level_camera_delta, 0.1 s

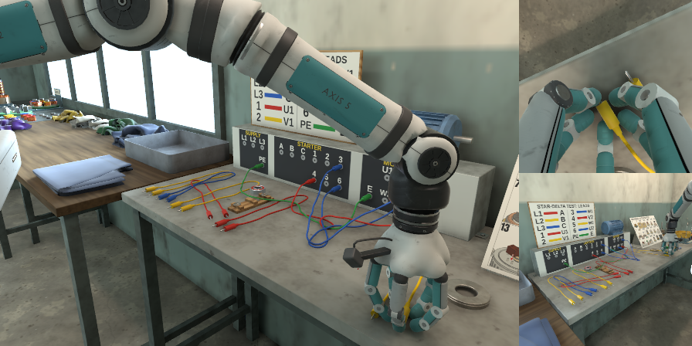R 215 387 487, 0 100 -1, 57 0 82, 27, tips 0 -21 147, 19 -7 147, 13 18 146, -12 17 147, -20 -6 147. Camera 403, 0 31 95, 100 1 0

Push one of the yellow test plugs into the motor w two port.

R501493500500500500493t500502500i495502500m498498500r502498500l505502500
